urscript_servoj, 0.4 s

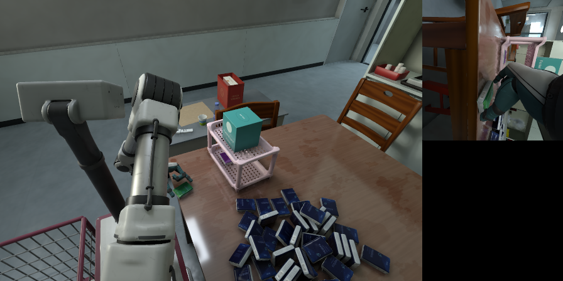R joints -66 61 32 106 -78 92 103, 443 336 775, 35 -73 -58, 90 43 0, 57, tips 15 -2 125, 15 96 126, 6 44 74, -10 40 66. Camera 366 -182 1451, 29 71 -65, 92 -39 -1
servoj([-1.1500, 1.0578, 0.5514, 1.8542, -1.3541, 1.6140, 1.7996])
rq_move(104)
set_thumb([0.015, -0.002, 0.125])
set_index([0.015, 0.096, 0.126])
set_middle([0.006, 0.044, 0.074])
set_ring([-0.010, 0.040, 0.066])

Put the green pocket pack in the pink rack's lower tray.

servoj([-1.1481, 1.0729, 0.5395, 1.8650, -1.3653, 1.5992, 1.8190])
rq_move(143)
set_thumb([0.015, 0.009, 0.125])
set_index([0.015, 0.086, 0.126])
set_middle([0.006, 0.043, 0.073])
set_ring([-0.010, 0.040, 0.065])
